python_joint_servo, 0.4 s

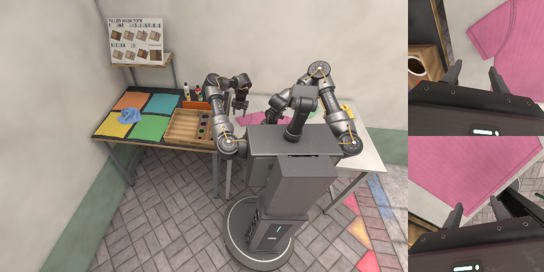R joints 116 -4 -107 127 -60 10 82, 332 -7 897, 0 0 -100, -68 -74 0, 62. L joints 107 15 -114 87 -71 18 -41, 570 150 884, -1 0 -100, -38 -93 0, 62. Torso joints 649. Base. Camera -507 310 1855, 67 7 -74, 4 -100 -6
right.servo_j([2.023, -0.075, -1.862, 2.211, -1.047, 0.181, 1.439])
right.gripper.move(0.062)
left.servo_j([1.865, 0.266, -1.998, 1.521, -1.242, 0.306, -0.714])
left.gripper.move(0.062)
torso.move(0.649)
base.move(0.000, 0.000, 0.000)

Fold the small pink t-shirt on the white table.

right.servo_j([1.946, -0.292, -1.909, 2.000, -1.021, 0.153, 1.046])
right.gripper.move(0.059)
left.servo_j([1.767, 0.232, -1.983, 1.361, -1.258, 0.262, -0.379])
left.gripper.move(0.059)
torso.move(0.650)
